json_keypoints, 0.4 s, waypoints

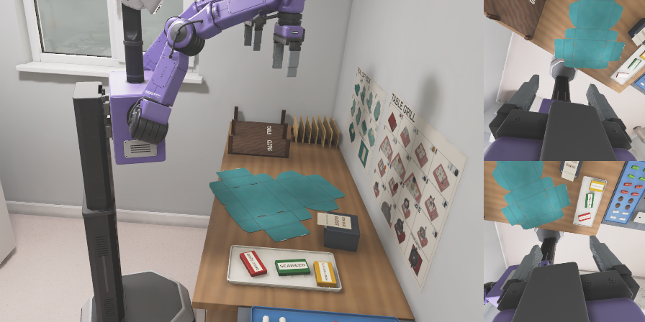R 456 -353 588, 0 0 -100, 0 -100 0, 94. L 498 64 583, 0 0 -100, 0 -100 0, 94. Base. Camera -19 -1414 835, 29 85 -43, 95 -30 6
{"right": {"points": [455.9, -353.1, 707.8, 455.9, -295.9, 587.9, 455.9, -409.9, 587.8]}, "left": {"points": [497.7, 64.1, 702.5, 497.6, 7.2, 582.5, 497.7, 121.2, 582.6]}, "base": [0.0, 0.0, 0.000]}

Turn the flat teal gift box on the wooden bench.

{"right": {"points": [454.7, -352.6, 708.3, 454.8, -295.6, 588.3, 454.8, -409.6, 588.3]}, "left": {"points": [496.4, 64.5, 703.1, 496.5, 7.5, 583.1, 496.6, 121.5, 583.1]}, "base": [0.9, -0.1, -0.204]}
